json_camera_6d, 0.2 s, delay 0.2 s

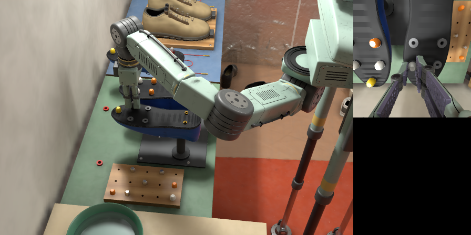R -131 -51 1352, 0 72 70, -10 69 -71, 14. Base. Camera 1869, 0 -71 -70
{"arm": {"position": [-0.131, -0.051, 1.352], "rotation": [0.995, 0.075, -0.073, -0.105, 0.693, -0.714], "gripper": 0.014}, "base": [0.000, 0.000, 0.000]}

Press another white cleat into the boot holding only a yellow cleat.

{"arm": {"position": [-0.131, -0.038, 1.365], "rotation": [0.995, 0.075, -0.073, -0.104, 0.693, -0.713], "gripper": 0.000}, "base": [0.000, 0.000, 0.000]}
